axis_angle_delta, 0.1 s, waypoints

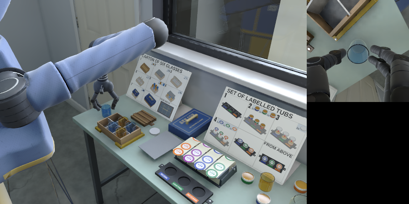R 541 188 66, 0 0 -100, -82 57 0, 58, tips 0 -41 177, 15 40 178, -15 40 178. Base. Camera 37 -1097 931, 46 71 -53, 84 -55 -1

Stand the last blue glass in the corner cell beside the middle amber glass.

position: 0.0 0.0 0.0; rotation: -0.69 -0.24 -0.69 0.3; gripper: 4.7; thumb: 0.0 0.6 0.0; index: 0.0 -0.6 0.0; middle: 0.0 -0.6 0.0
base: 0.0 0.0 0.0
